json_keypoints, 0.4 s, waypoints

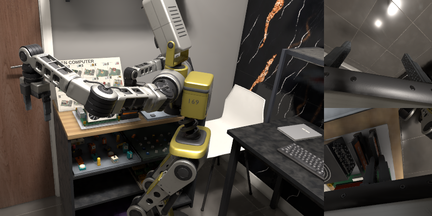R 325 -193 72, 0 0 -100, -68 74 0, 6. L 432 444 307, 0 0 -100, -92 38 0, 110. Base. Camera -225 1271 798, 22 -88 -41, -96 -27 7
{"right": {"points": [324.5, -192.6, 191.5, 333.5, -202.5, 71.6, 316.0, -183.4, 71.5]}, "left": {"points": [431.5, 443.7, 427.4, 371.4, 468.4, 307.4, 491.6, 418.9, 307.4]}, "base": [0.0, 0.0, 0.000]}

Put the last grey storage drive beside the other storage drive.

{"right": {"points": [324.6, -193.5, 191.7, 338.6, -208.9, 71.7, 311.0, -178.8, 71.6]}, "left": {"points": [432.0, 443.7, 427.1, 371.8, 468.4, 307.1, 492.0, 418.9, 307.0]}}
